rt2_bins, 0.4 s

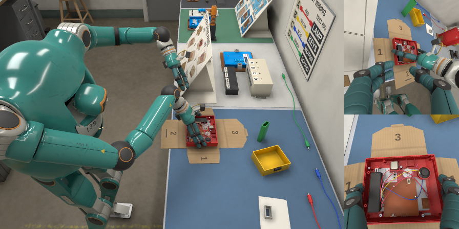R 513 148 30, 51 7 -86, 14 -99 -1, 126, tips 0 -85 139, 12 82 142, -12 84 140. L 423 279 147, 46 -53 -71, -7 -82 56, 32, tips 0 25 145, 12 -24 146, -12 -24 146. Base. Camera 534 -596 881, -13 69 -72, 99 15 -3

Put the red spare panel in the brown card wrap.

0 131 130 124 131 134 132 0 128 128 128 128 128 128 128 128 128 128 128 128 128 128 128 189 128 128 128 128 128 128 128 128 128 128 128 128
